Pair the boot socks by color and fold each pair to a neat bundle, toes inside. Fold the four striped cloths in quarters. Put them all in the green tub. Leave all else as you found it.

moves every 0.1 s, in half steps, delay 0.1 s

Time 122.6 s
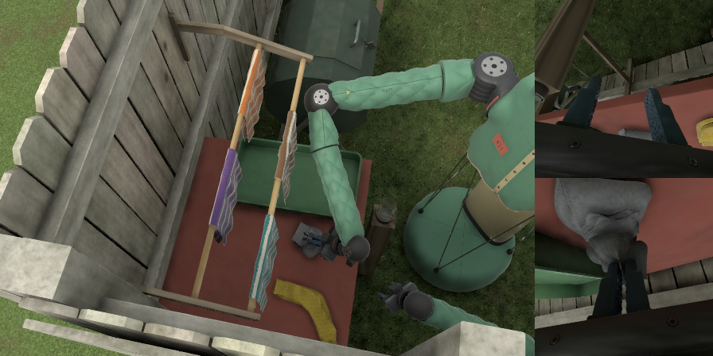C565 R515931389436568536450499413007e530855488 L578942345472587540418500443049e705944293

R502496504
R508500498e501498479
R519508489e502486462
R528512480501500502500e503476445
R528516480e504472443
R525516484501500502500e505480449
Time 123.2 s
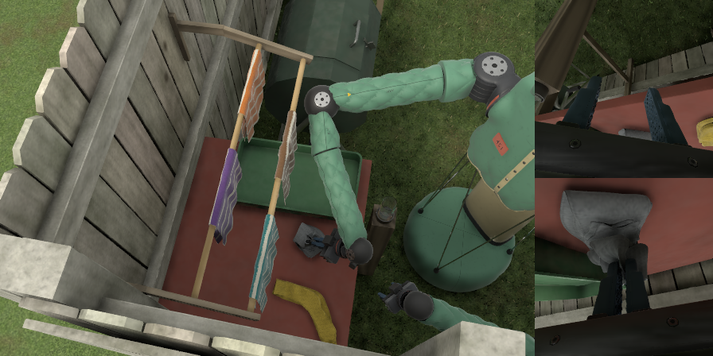C565 R518933387436567537450500413007e530851483 L578942345472587540418500443049e705943293

R524522486e506502455
R521522488e504516467
R519524489e505528469
R514520493
hold
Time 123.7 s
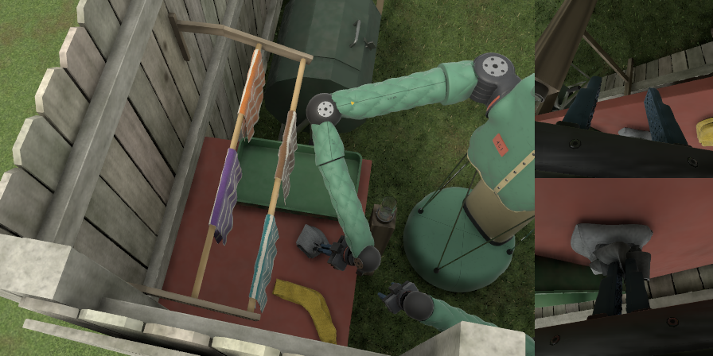C565 R523938383435567537450500413007e531850474 L578942345472587540418500443049e705944293

hold
hold
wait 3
R503496505
hold
hold
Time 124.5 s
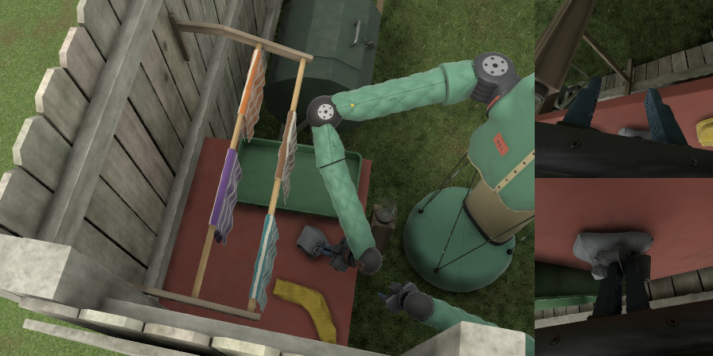C565 R524940382435567537450500413007e532851473 L578942345472587540418500443049e705943293

R501498502
hold
R501498502500500500514
R504500503
R505502502500500500534
R507502501
R504500500500500500516
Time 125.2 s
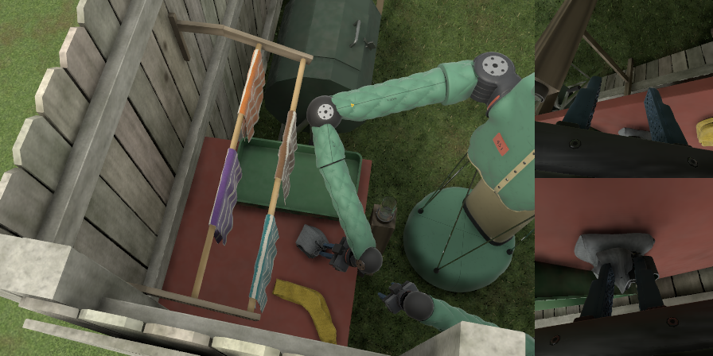C565 R525941382435567537450500413023e532851473 L578942345472587540418500443049e705943293

R504500500
R505498497499502498500
R511490495495504494500e501486488
R515482491492504488500e500468487
R520472486491506485500e499476494
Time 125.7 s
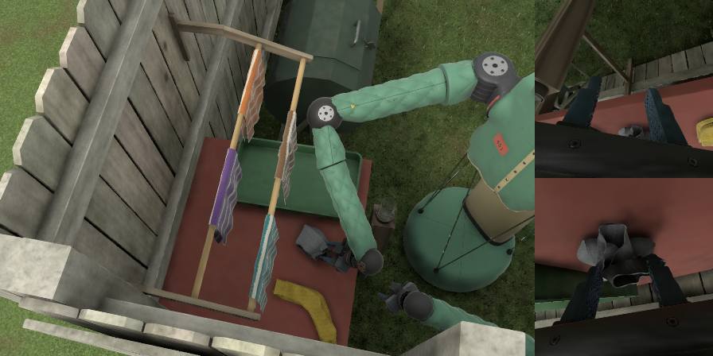C565 R526941381437568537449500414050e532850472 L578942345472587540418500443049e705943293

R521466484488506484500e498494501
R519468480488508484500e499504503
R516474477488508484497e499508498
R512482468484512481500
R506488462482518480500
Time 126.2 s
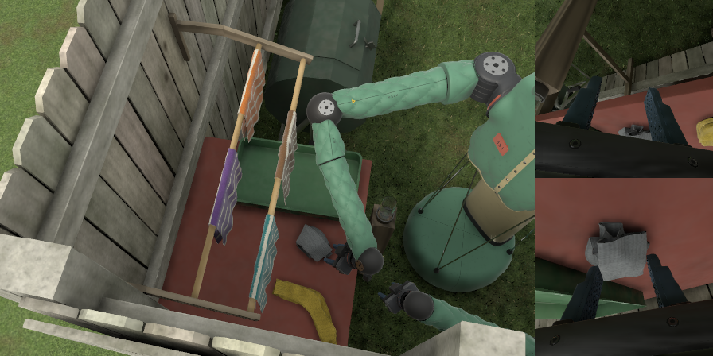C565 R531934376450580533444500417050e532846473 L578942345472587540418500443049e705943293

R503492450480520481500
R500494438479522479496
R498494426479522479500
R494494417479522479497
R490496408479520479500
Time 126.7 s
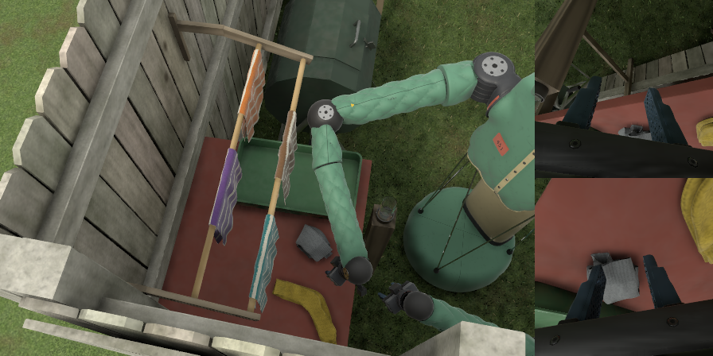C565 R532933361472592526430499429043e532853469 L578942345472587540418500443049e705943293

R488498408480518481500
R492498440486512489500
hold
hold
hold
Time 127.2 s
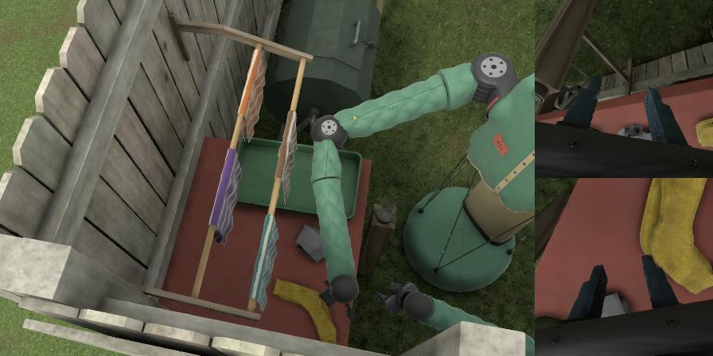C565 R530933343487598517421500439040e535859460 L578942344472587540418500443049e705943293

hold
hold
R495506456494508496497
R490516412490516494496
R489522392488520493500
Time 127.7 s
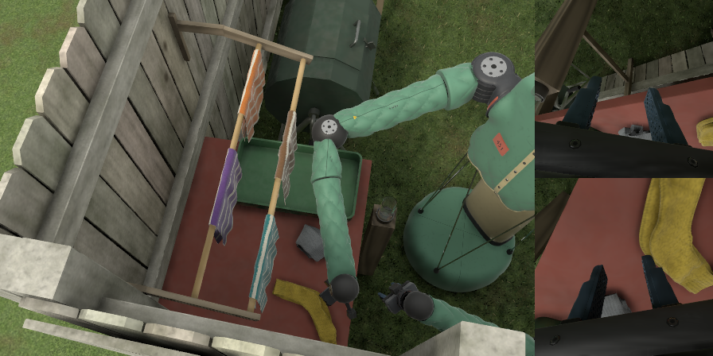C565 R529933341488598515420499440040e536859458 L578942345472587540418500443049e705943293

R489522406487520495500
R489520417484520494500
R492520431484518494496
R495522443486518493500
R496520453487518495500
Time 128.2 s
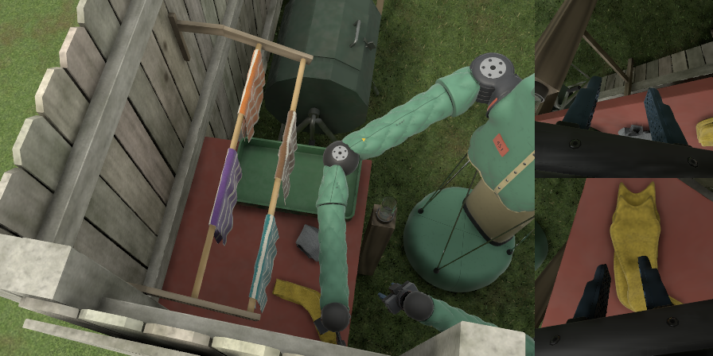C565 R527939316497600506411500455032e544867439 L578942345472587540418500443049e705943293

R498522463489516496500
R498522472493510499496
R498520481493508499500
R499520489
R501520497496504500500
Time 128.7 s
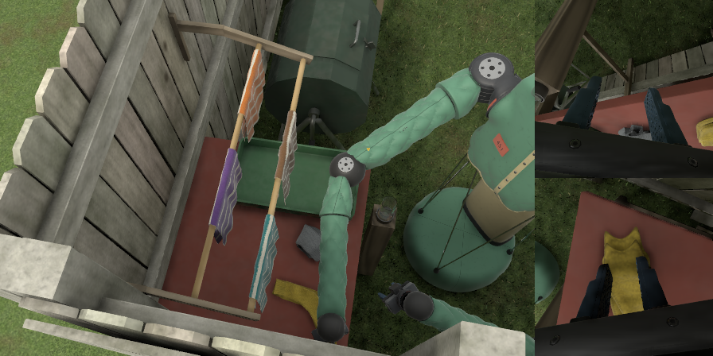C565 R526946307501600498406500466028e549872432 L578942345472587540418500443049e705943293

R503518501
R500516504
R501514502500500500500
R501508502
hold
